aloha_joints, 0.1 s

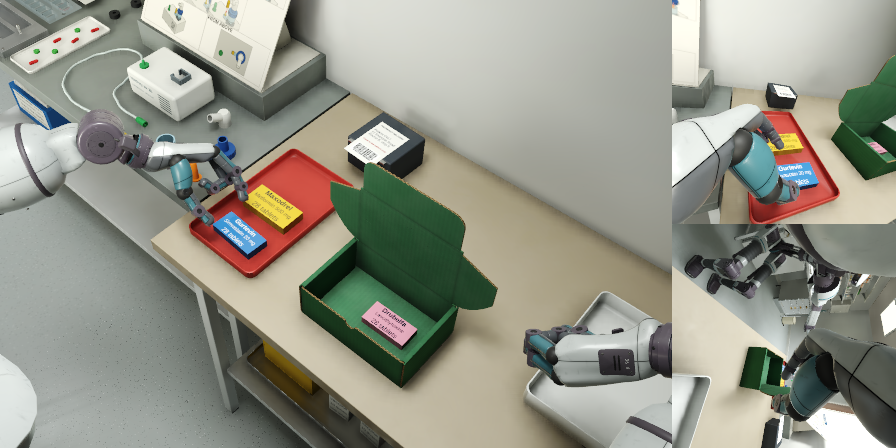R joints 103 46 -33 69 121 -107 -130, 820 -332 213, 43 64 -64, -83 56 0, 15, tips 22 33 153, 23 83 154, 9 54 93. L joints 74 69 -35 106 97 -45 33, 753 303 73, -2 -72 -70, -100 4 -1, 40, tips 21 -16 154, 21 -100 155, 9 -54 93. Torso joints 279. Base. Camera 223 -467 1083, 48 44 -76, 67 -74 0
[1.291, 1.207, -0.613, 1.850, 1.694, -0.794, 0.583, 0.34, 0.021, -0.016, 0.154, 0.021, -0.100, 0.155, 0.009, -0.054, 0.093, 1.800, 0.798, -0.578, 1.203, 2.112, -1.873, -2.267, 0.13, 0.022, 0.033, 0.153, 0.023, 0.083, 0.154, 0.009, 0.054, 0.093, 0.279, 0.000, 0.000, 0.000]

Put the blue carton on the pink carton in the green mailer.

[1.270, 1.185, -0.629, 1.857, 1.652, -0.765, 0.598, 0.33, 0.021, -0.016, 0.154, 0.021, -0.100, 0.155, 0.009, -0.054, 0.092, 1.800, 0.798, -0.578, 1.203, 2.112, -1.873, -2.267, 0.13, 0.022, 0.032, 0.153, 0.023, 0.083, 0.154, 0.009, 0.054, 0.093, 0.279, 0.000, 0.000, 0.000]
